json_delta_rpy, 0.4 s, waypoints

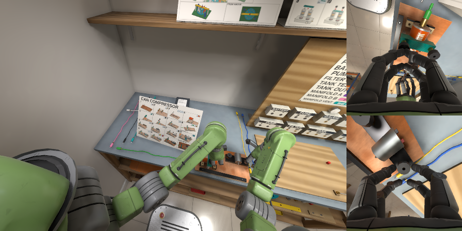R 473 -361 70, 0 0 -100, 82 -57 0, 31, tips 18 -24 147, 18 23 147, -18 13 143, -18 -12 144. L 406 -141 142, 7 -25 -97, 97 23 1, 0, tips 18 4 145, 18 -5 146, -18 -5 146, -18 5 146. Base. Camera 107 17 764, 65 15 -74, 23 -97 0

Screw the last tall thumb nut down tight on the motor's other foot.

{"right": {"position": {"x": 16.6, "y": -2.0, "z": -0.8}, "rotation": {"roll": 0.1, "pitch": -0.1, "yaw": 53.3}, "grip": 0.26, "thumb": {"thumb_x": 0.0, "thumb_y": -1.2, "thumb_z": -0.5}, "index": {"index_x": 0.0, "index_y": 1.5, "index_z": -0.5}, "middle": {"middle_x": 0.0, "middle_y": 10.1, "middle_z": 2.8}, "ring": {"ring_x": 0.0, "ring_y": -11.2, "ring_z": 2.9}}, "left": {"position": {"x": -1.4, "y": 1.0, "z": -11.6}, "rotation": {"roll": -0.1, "pitch": 0.6, "yaw": 0.0}, "thumb": {"thumb_x": 0.0, "thumb_y": -17.0, "thumb_z": -8.5}, "index": {"index_x": 0.0, "index_y": 26.8, "index_z": -14.4}, "middle": {"middle_x": 0.0, "middle_y": 23.7, "middle_z": -14.0}, "ring": {"ring_x": 0.0, "ring_y": -23.7, "ring_z": -14.0}}}
